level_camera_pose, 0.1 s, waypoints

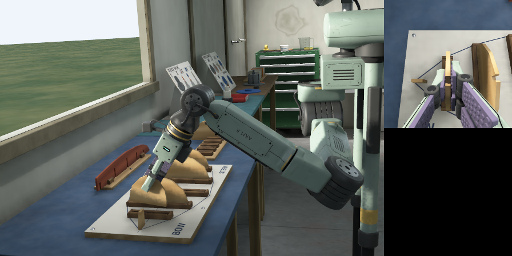R -128 375 1082, -53 83 14, 26 0 97, 5. Base. Camera 477, -1 22 98, 100 6 0
R468594521447583514526500597005 B500500500

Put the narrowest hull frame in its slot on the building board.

R468595521447583514526500597000
